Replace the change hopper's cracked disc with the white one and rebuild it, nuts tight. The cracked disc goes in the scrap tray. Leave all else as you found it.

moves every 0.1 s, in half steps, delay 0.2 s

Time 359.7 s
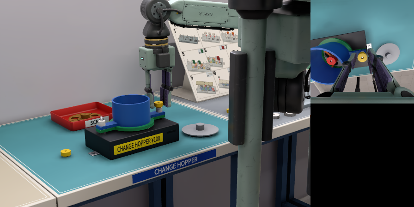C516 R499593585500600500579500562031e587547600

R500500500500386500500e500500500
R500500500500386500500e501494498
R500500500500386500500e500500500
R500500500500390500500e500500500
R501500498500386500500e500500500
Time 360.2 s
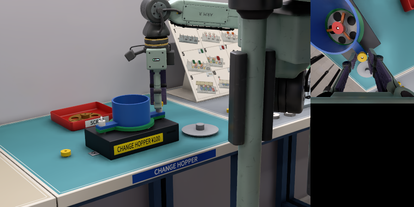C516 R499594585500600500493500600031e587547600

R500500500500386500500e501494498
R500500500500388500500e498498499
R500500500500388500500e496510502
R500500500500384500500e500500500
R500500500500388500500
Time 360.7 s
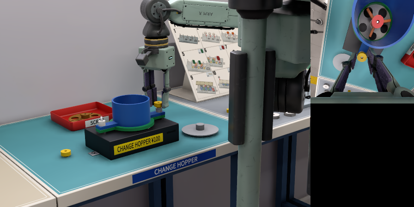C516 R499593585500600500406500534031e587548600

R500500500500390500500e498496499
R500502500500388500500e503498499
R500500500500386500500e502490497
R500500500500384500500e500500500
R500498500500394500468
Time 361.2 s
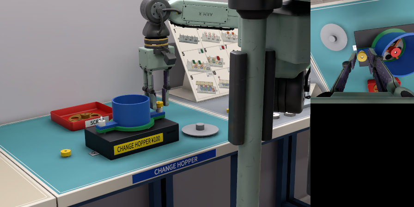C516 R499594585500600500425500434031e587547600

R500500500500434500500
hold
hold
hold
hold
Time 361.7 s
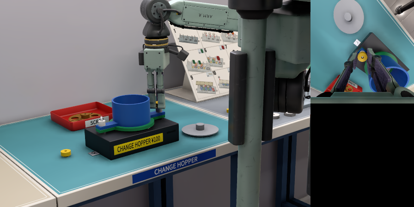C516 R499594585500600500477500403024e586550601

hold
hold
hold
hold
R498500499500546500500
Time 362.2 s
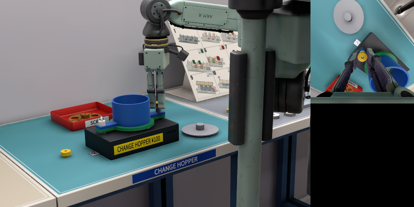C516 R499594585500600500477500403023e586550601

R498500499500594500500
R498500499500614500500
R498500499500614500500
R498500499500614500500
R498500499500614500500
